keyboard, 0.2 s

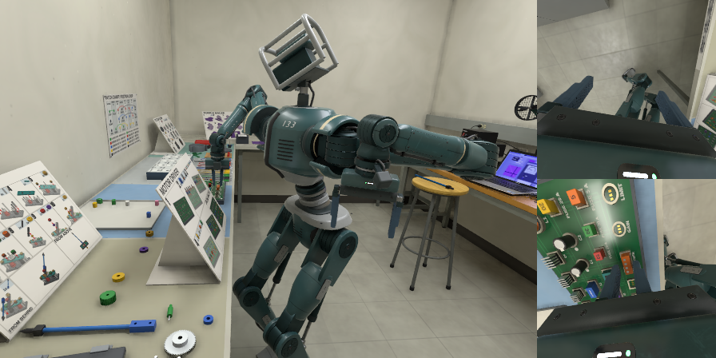R -226 440 1345, 0 100 0, 99 0 10, 23. L 218 276 583, -1 100 1, -95 -1 31, 110. Base. Camera 500, 1 29 96, 100 -5 0

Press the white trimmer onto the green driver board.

R> a20 r6 s11 e3
